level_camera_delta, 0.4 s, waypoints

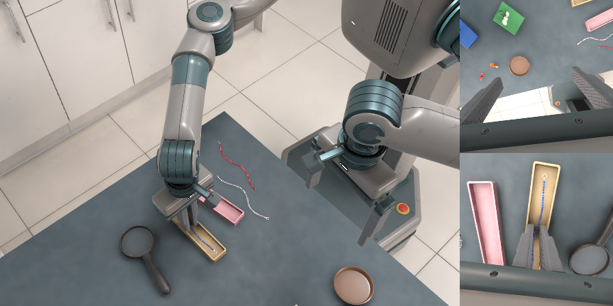R -101 998 529, 0 100 0, -73 1 -68, 11. L 189 740 420, 0 100 0, -56 0 83, 128. Camera 1017, 0 81 59, 100 0 0

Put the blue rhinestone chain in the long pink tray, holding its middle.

R500505500500500500501 L500500500500500500500
